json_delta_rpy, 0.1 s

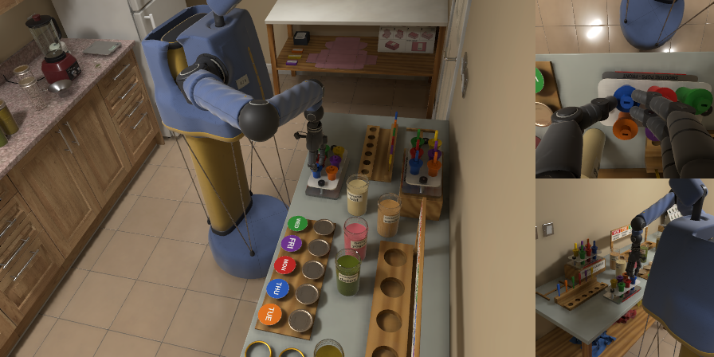R 514 -112 134, -1 0 -100, -18 98 0, 21, tips 0 -24 177, 15 20 177, -15 20 177. Base. Camera 1188 -1379 1397, -44 59 -68, 86 50 -11

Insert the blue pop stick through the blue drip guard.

{"arm": {"position": {"x": -0.1, "y": 0.8, "z": 3.1}, "grip": 0.16, "middle": {"middle_x": 0.0, "middle_y": 1.2, "middle_z": 0.2}}}
